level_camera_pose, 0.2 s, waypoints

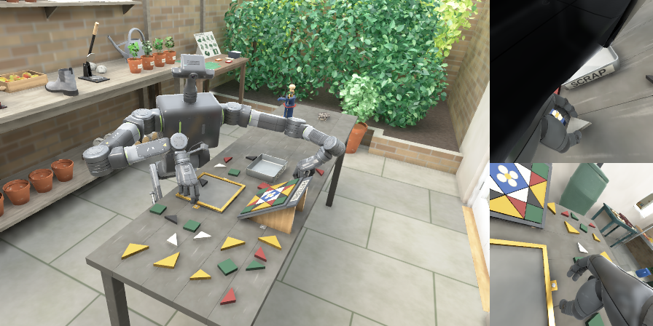R -161 768 1084, 0 100 1, 44 1 -90, 44, tips 15 17 125, 24 77 126, 6 76 126, -10 40 66, -21 39 59. L 329 782 1289, 0 100 0, 99 0 -12, 22, tips 15 -28 124, 24 -65 125, 6 -64 125, -10 -40 61, -21 -39 55. Base. Camera 823, 4 48 87, 100 -7 0
R460692521500600501544501410044t500500500i500500500m500500500r500500500l500500500 L582696572500600500599500488022t500500500i500500500m500500500r500500500l500500500 B500500500

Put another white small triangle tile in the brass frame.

R457692507500600500500500400045t500500499i500499499m500499499r500500499l500500499 L565688568500600500600500495007t501487497i499506498m500507497r500499497l500500499
